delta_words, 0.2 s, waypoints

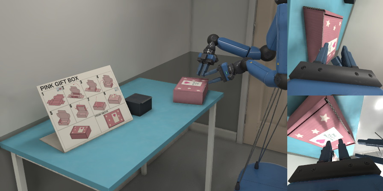R 330 567 1851, -38 81 -45, 76 0 -64, 22. L 358 563 1755, -86 42 28, -40 -91 13, 40. Base. Camera 697, -1 35 94, 100 2 0

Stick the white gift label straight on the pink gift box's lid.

R right 28 up 25 away 34 open 23 L right 1 tipaway 0 B500500500
